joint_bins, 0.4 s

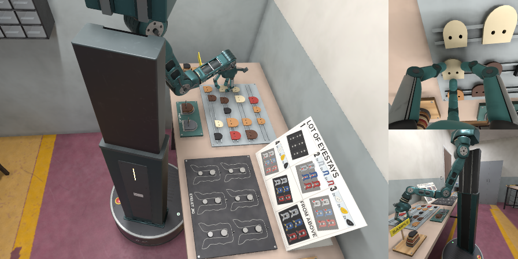R joints 44 18 86 19 -68 151, 435 -299 25, 0 0 -100, -96 28 0, 36, tips 0 -25 153, 23 13 153, -24 14 152. Torso joints 776. Base. Camera -618 -240 979, 60 4 -80, 19 -98 10

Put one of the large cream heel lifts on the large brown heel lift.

128 125 139 127 120 131 36 128 129 127 127 127 127 129 127 128 128 128 128 128
